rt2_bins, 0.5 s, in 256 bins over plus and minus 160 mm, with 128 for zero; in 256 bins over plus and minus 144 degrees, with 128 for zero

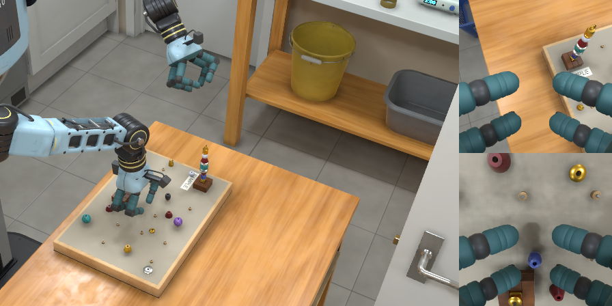R 510 -28 930, 10 0 -99, 0 -100 0, 22, tips 19 -19 109, 19 19 109, -19 19 109, -19 -19 109. L 527 242 1103, 66 -24 -71, -34 -94 0, 22, tips 19 19 109, 19 -19 109, -19 -19 109, -19 19 109. Base. Camera 1072 -954 2086, -27 70 -67, 90 42 8

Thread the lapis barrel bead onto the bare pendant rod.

0 128 129 114 128 128 128 205 128 128 128 128 128 128 128 128 128 128 128 128 128 128 128 128 128 128 205 128 128 128 128 128 128 128 128 128 128 128 128 128 128 128
